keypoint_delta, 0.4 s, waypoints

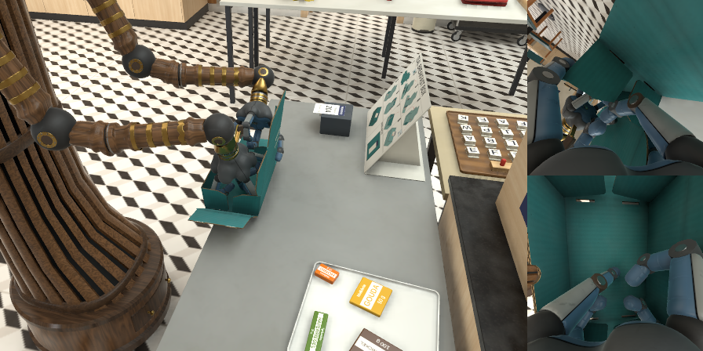R -64 819 1032, 18 92 34, 57 19 -80, 15, tips 0 0 179, 34 0 132, 0 35 132, -34 0 132. L -46 780 1149, -15 58 -80, 20 81 55, 0, tips 0 -21 144, 95 -9 181, 0 -35 132, -93 3 180. Base. Camera 841, 0 60 80, 100 0 0

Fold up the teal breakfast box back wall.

R499510500491498511504503492t500489505i500500500m500500501r500500500 L499501499503500501503500501t500498496i484503503m500501501r509504501 B500500500
